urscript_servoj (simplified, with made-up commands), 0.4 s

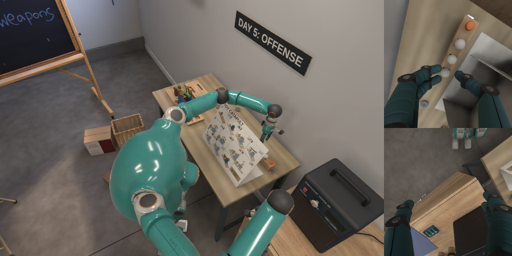R joints 110 73 -66 98 111 -106 -36, 453 -239 339, 0 0 -100, 0 100 0, 126, tips 0 -75 146, 12 74 147, -12 74 147. L joints 79 66 -54 78 -94 96 -93, 551 343 148, -1 0 -100, -54 -84 0, 24, tips 0 21 146, 12 -19 146, -12 -20 146. Torso joints 463. Base. Camera 242 -544 1204, -9 66 -75, 99 12 -1
right: servoj([1.9193, 1.2780, -1.1545, 1.7160, 1.9323, -1.8419, -0.6331])
right: rq_move(0)
right: set_thumb([0.000, -0.075, 0.146])
right: set_index([0.012, 0.074, 0.147])
right: set_middle([-0.012, 0.074, 0.147])
left: servoj([1.3758, 1.1457, -0.9384, 1.3698, -1.6438, 1.6781, -1.6286])
left: rq_move(207)
left: set_thumb([0.000, 0.021, 0.146])
left: set_index([0.012, -0.019, 0.146])
left: set_middle([-0.012, -0.020, 0.146])
set_torso([0.463])
set_base([0.000, 0.000, 0.0000])

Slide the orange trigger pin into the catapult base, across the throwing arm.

left: servoj([1.4743, 0.8860, -1.0038, 1.1468, -1.7164, 1.6495, -1.7057])
left: rq_move(208)
left: set_index([0.012, -0.020, 0.146])
left: set_middle([-0.012, -0.019, 0.146])
set_base([0.000, 0.000, -0.0001])
